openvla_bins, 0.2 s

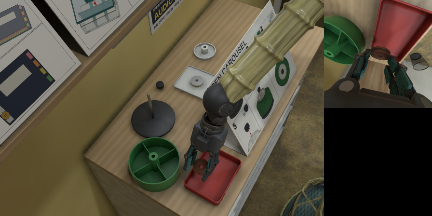R 106 169 975, -17 81 56, 82 43 -38, 47. Camera 1001, -9 -57 -81

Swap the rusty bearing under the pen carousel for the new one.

142 134 128 130 129 122 83
